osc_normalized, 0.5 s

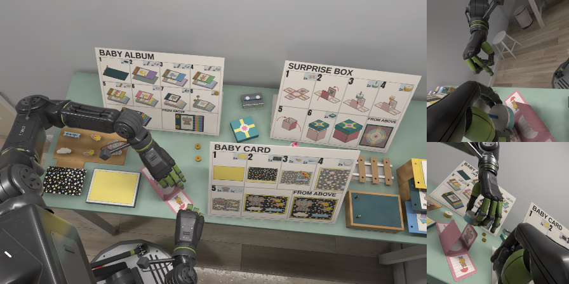R 365 65 113, 23 45 -86, 52 69 50, 0, tips 21 44 80, 18 45 123, 6 44 75, -10 40 66, -22 38 59. L 354 205 121, 11 0 -99, -15 99 -2, 45, tips 18 -16 125, 22 -75 126, 4 -76 126, -13 -115 119, -30 -107 101. Base. Camera 328 -180 1147, 20 37 -91, 88 -47 0

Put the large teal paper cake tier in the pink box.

[-0.002, -0.001, 0.001, 0.000, 0.000, 0.000, 1.00, 0.000, 0.000, 0.000, 0.000, 0.000, 0.000, 0.000, 0.000, 0.000, 0.000, 0.000, 0.000, 0.000, 0.000, 0.000, -0.015, 0.034, -0.304, 0.000, 0.000, 0.000, 0.38, 0.000, 0.000, 0.000, 0.000, 0.000, 0.000, 0.000, 0.000, 0.000, 0.000, 0.000, 0.000, 0.000, 0.000, 0.000, 0.000, 0.000, 0.000]
